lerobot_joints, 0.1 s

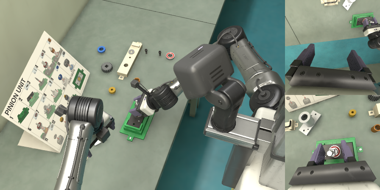R joints 53 63 -82 119 17 -56 -104, 511 -294 100, 71 3 -70, 4 -100 0, 48. L joints 99 19 -78 97 98 -99 -117, 492 6 399, 4 -8 -100, -29 -96 6, 94. Torso joints 451. Base. Camera 156 364 1285, 25 -50 -83, -93 -35 -6
{"right_j1.pos": 52.6, "right_j2.pos": 62.7, "right_j3.pos": -82.0, "right_j4.pos": 119.2, "right_j5.pos": 17.1, "right_j6.pos": -56.5, "right_j7.pos": -104.5, "right_grip.pos": 51, "left_j1.pos": 98.6, "left_j2.pos": 18.6, "left_j3.pos": -78.0, "left_j4.pos": 96.6, "left_j5.pos": 98.4, "left_j6.pos": -98.8, "left_j7.pos": -116.9, "left_grip.pos": 100, "t1.pos": 450.7, "forward.pos": 0.0, "left.pos": 0.0, "turn_left.pos": 0.0}

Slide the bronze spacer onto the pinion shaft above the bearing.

{"right_j1.pos": 56.6, "right_j2.pos": 64.3, "right_j3.pos": -79.7, "right_j4.pos": 123.8, "right_j5.pos": 22.1, "right_j6.pos": -62.4, "right_j7.pos": -105.0, "right_grip.pos": 51, "left_j1.pos": 98.6, "left_j2.pos": 18.6, "left_j3.pos": -78.0, "left_j4.pos": 96.6, "left_j5.pos": 98.4, "left_j6.pos": -98.8, "left_j7.pos": -116.9, "left_grip.pos": 100, "t1.pos": 450.7, "forward.pos": 0.0, "left.pos": 0.2, "turn_left.pos": 0.0}
